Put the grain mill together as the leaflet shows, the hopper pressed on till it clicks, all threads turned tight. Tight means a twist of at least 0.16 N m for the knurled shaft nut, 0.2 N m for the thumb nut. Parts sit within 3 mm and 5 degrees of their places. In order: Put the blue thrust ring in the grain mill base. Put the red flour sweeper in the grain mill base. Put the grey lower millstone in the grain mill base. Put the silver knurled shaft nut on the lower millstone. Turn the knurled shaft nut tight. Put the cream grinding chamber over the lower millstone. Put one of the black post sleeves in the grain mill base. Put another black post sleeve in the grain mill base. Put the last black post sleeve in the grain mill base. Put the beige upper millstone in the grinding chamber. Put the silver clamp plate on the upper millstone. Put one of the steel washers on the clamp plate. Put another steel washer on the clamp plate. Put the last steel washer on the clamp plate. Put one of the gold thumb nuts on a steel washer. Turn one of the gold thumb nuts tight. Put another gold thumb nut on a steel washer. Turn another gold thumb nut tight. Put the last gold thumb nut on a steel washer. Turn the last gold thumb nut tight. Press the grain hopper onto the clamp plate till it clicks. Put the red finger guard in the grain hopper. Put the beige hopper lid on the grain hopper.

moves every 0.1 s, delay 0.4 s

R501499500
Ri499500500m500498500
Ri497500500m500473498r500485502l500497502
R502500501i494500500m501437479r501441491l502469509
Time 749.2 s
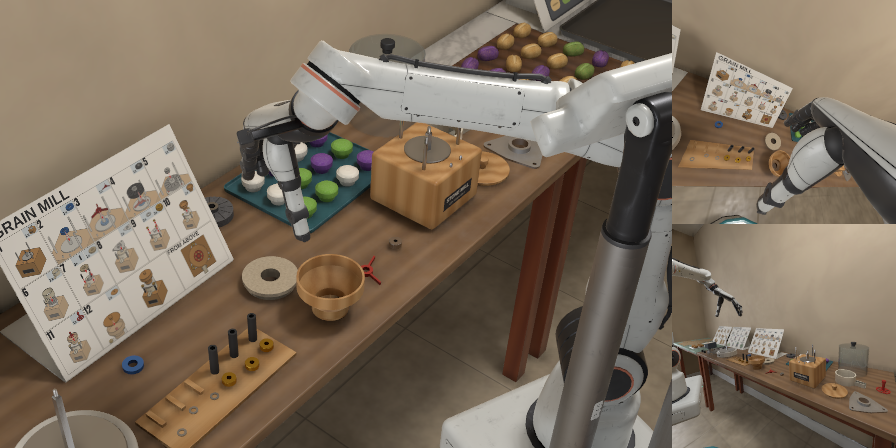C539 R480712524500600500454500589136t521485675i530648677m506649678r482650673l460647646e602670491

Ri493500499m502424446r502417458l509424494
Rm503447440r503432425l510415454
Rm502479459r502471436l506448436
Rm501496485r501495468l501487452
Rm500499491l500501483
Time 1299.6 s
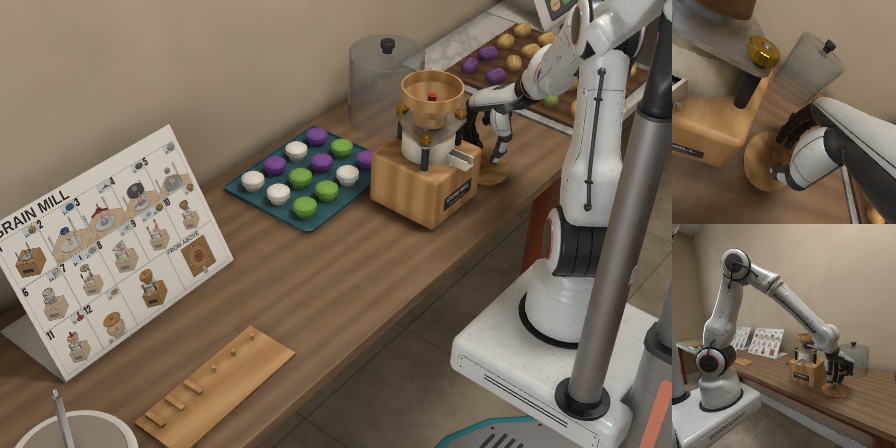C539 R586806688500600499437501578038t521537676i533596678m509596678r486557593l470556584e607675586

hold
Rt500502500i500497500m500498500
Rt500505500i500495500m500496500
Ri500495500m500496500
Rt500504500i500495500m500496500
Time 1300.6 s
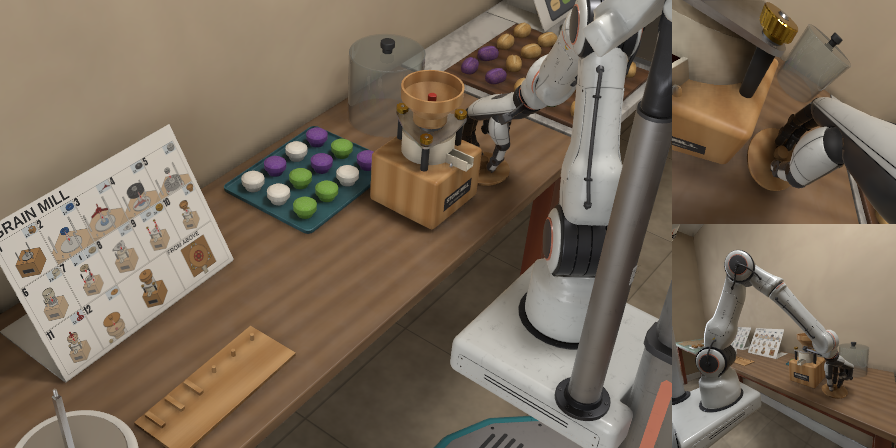C539 R586811688500600499437501578025t522542676i533588678m508590678r486557593l470556584e608676590

Rt500499500i500498500m501500500
Rt501508497i499494498m500497498r500500499l500500499
Rt502517495i498490497m500492496r500500496l500500496
R500499499t502521494i498490497m499491496l501501496
R500495499t501516496i499492498m500493498r500500496l501501496
R500491500m500493497r500500496l501501496
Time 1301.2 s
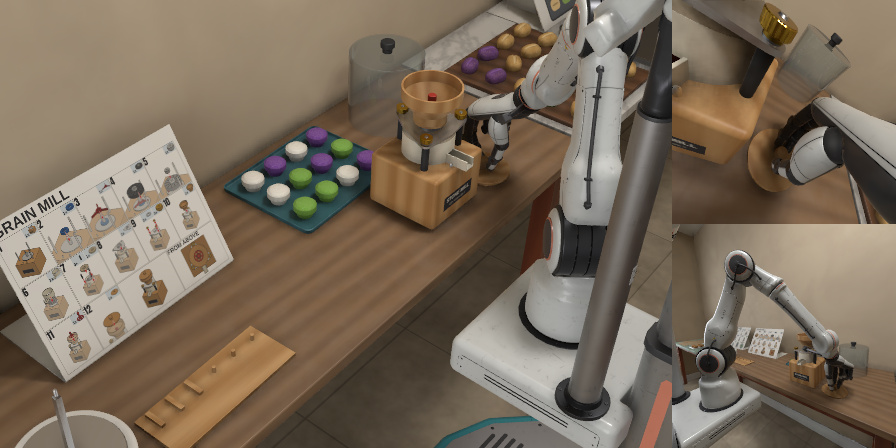C539 R586811688500600499437501578019t521545677i534585678m509586678r486557593l470556584e608676590

R500488500i499491497r500500496
R500486499r500501496l500501497
R500483499t501516495i498491497r500501496l500501497
R500483500t502519494i498490497m499491497r500501496l500501497
R500489500t502521493i497489496m499490496r499501496l500501497
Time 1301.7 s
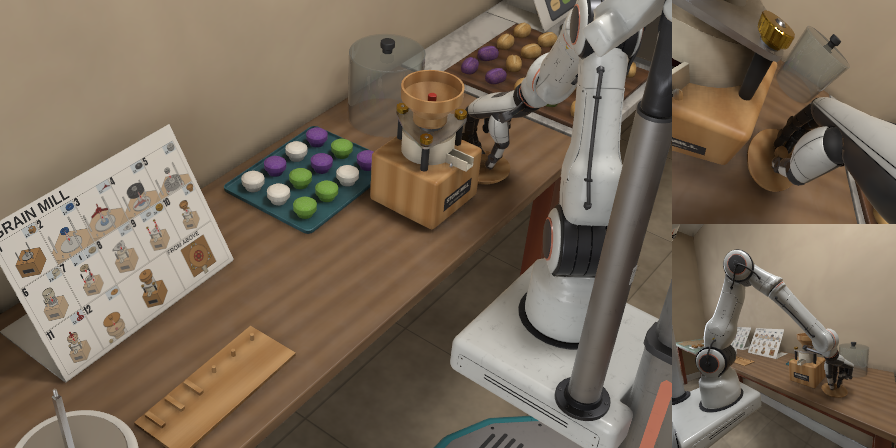C539 R586808688500600499437501578016t522547676i534584678m509585677r486557587l470557578e608676588

Rt502522493i497488496
Rr499502498l500501499
Rl500501499
hold
hold
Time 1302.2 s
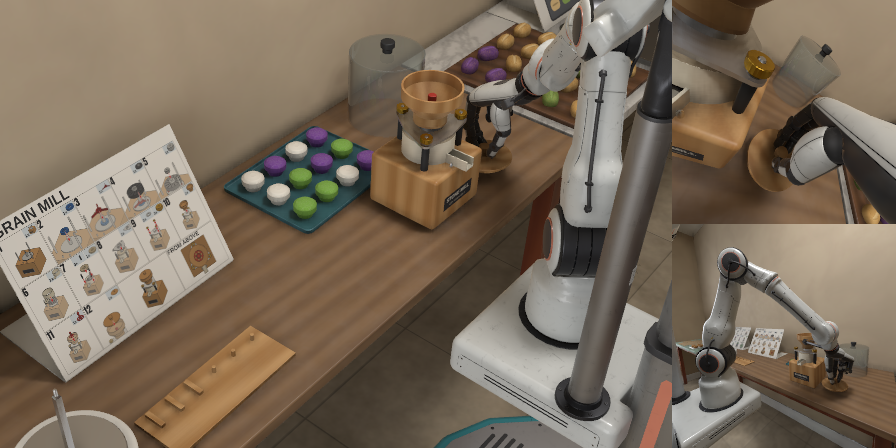C539 R586802688500600499437501578015t522547676i534583678m508584677r486558581l469558574e607674584

R500486499
R500472499
R500458499
R500450500
R500445500500500500500
R500446499
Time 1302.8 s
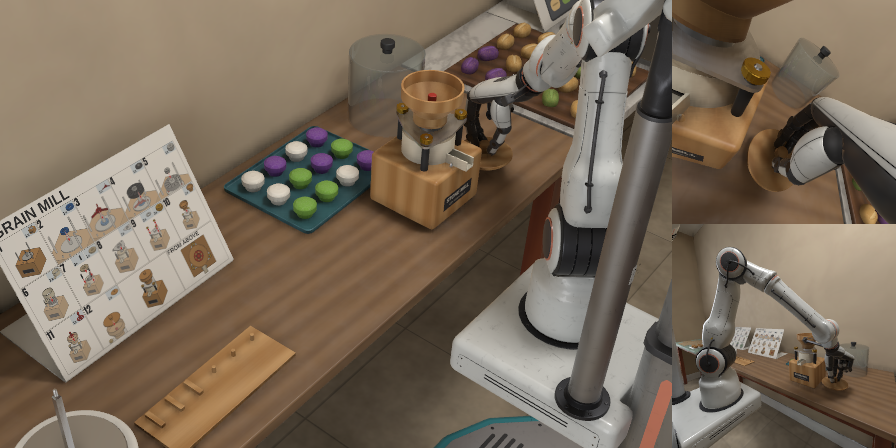C539 R586798688500600499437501578015t522548676i533584678m508584677r486560580l469560572e607674583

R500444500
R500444500
R499444500
R498445499
R495449496
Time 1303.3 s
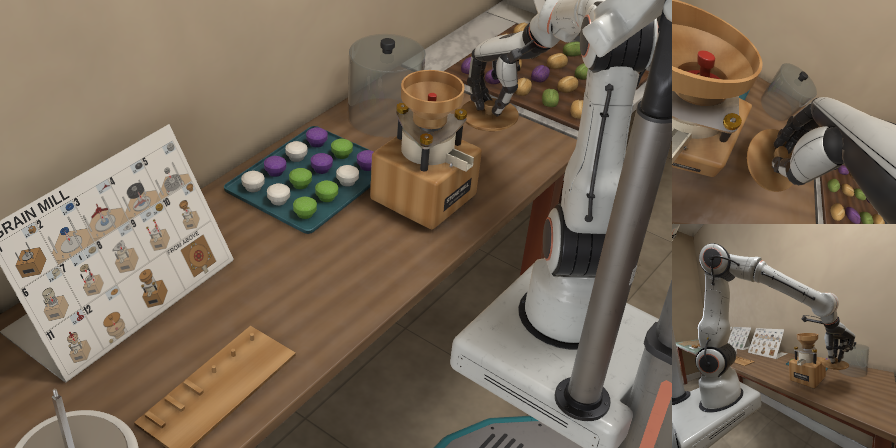C539 R586769688500600500437500578015t522548676i533584678m508584677r486560580l469560572e607671568

R491452492
R483457487500499500500
R476462483
R470466477
R465471473500499501500
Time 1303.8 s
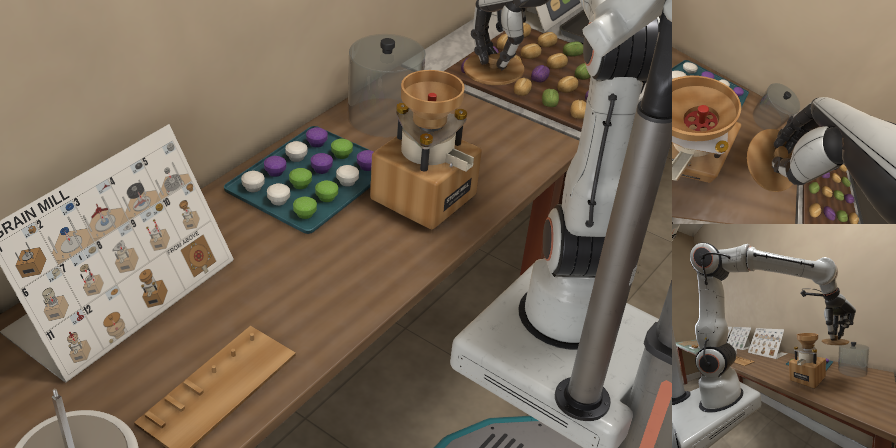C539 R584741686500600500437500578015t522548676i533584678m508584677r486560580l469560572e607670561

R461478470
R459486469
R463494472
R469500476500499501500
R477507483
